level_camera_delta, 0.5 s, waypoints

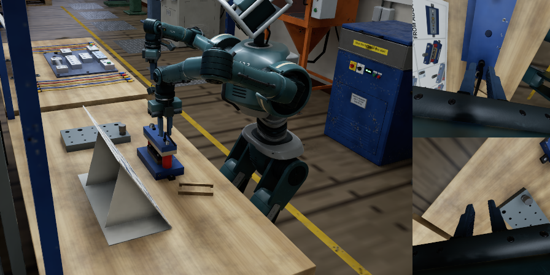R -204 567 1775, 1 100 0, -7 0 -100, 26. L -121 648 1378, 0 100 0, 90 0 44, 19. Base. Camera 809, 2 43 90, 100 -4 0

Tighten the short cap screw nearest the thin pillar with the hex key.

R500500499500500500500 L494498532501501500500 B500500500
